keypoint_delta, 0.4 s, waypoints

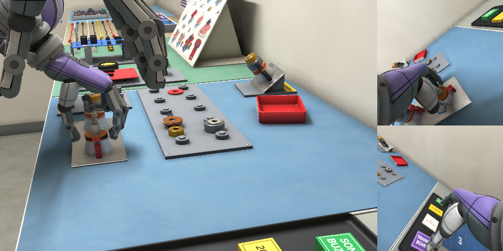R -95 92 381, 0 100 0, 97 0 22, 96, tips 15 -12 123, 21 106 124, 4 106 125, -13 107 122. L -170 270 723, 0 100 0, -98 0 -21, 47, tips 15 -16 124, 24 -78 126, 6 -78 126, -10 -40 66. Base. Camera 302, -1 34 94, 100 4 0

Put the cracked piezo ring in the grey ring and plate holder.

R500500500 L500500500529500506471500494t500489500i500510500m500509500r500500499 B500500500
